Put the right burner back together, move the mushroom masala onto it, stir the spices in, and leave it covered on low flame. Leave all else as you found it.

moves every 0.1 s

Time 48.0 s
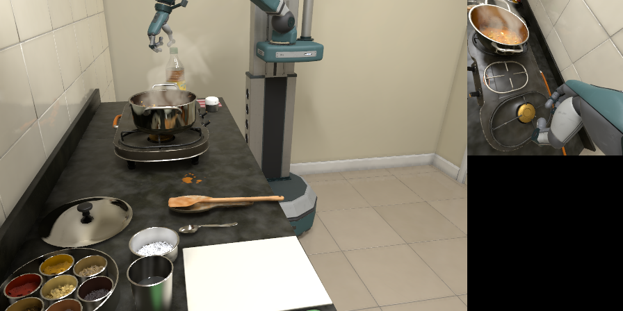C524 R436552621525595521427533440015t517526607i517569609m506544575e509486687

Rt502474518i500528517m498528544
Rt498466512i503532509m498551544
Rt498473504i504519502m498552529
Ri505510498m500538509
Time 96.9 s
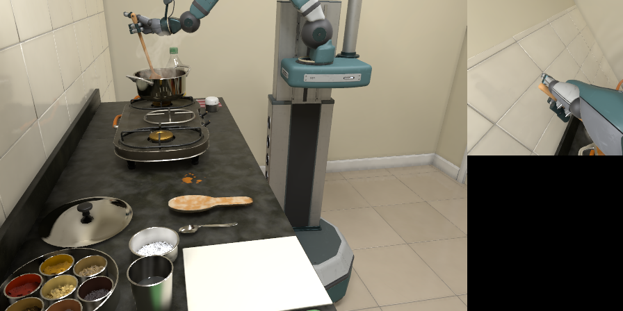C524 R404532600420516442443508582000t564596579i523546556m505545554e527465605

R501500501499500500500
R508505508495502503500
R516511517491504507500
R528512524491505507500
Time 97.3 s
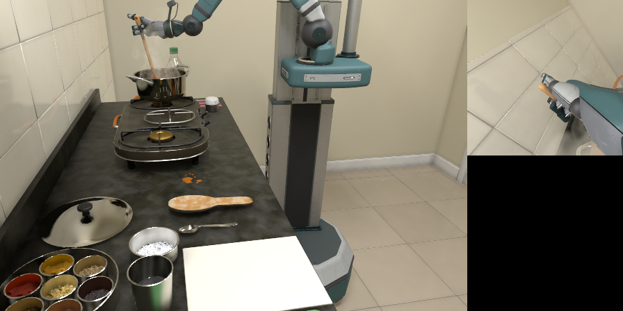C524 R407534604418509444445511583000t564596579i523546556m505545554e527465606

R535508528493506505500
R531503538497507503500
R519504547499509501500
R499502552499509500500
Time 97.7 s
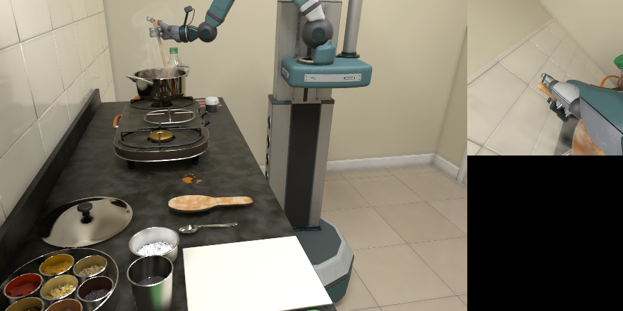C524 R418536618412502452453513587000t565596579i523546556m505545554e530464610

R484501548499508500500
R468500525500503500500
R458500499501498500500
R462500473501494500500
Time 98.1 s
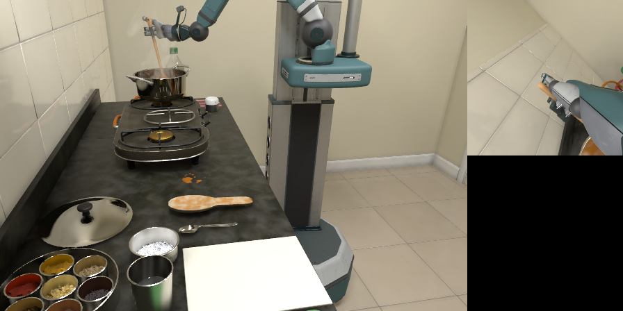C524 R407536629410501457457513589000t564596579i523546556m505545553e524468614

R476500457501492500500
R496499449500492500500t499501500
R512498453500492500500t495502499
R528499477500496500500t494503499
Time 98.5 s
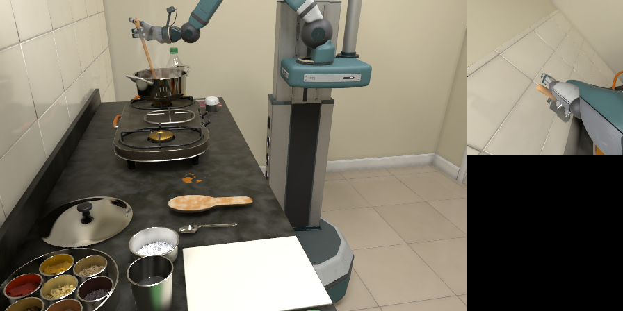C524 R403536611415501447448513584000t563596579i523546556m505545554e522469608

R535500506500501500500
R525500532500506500500t495502499
R507500544500508500500t496502499
R481501536t498501500
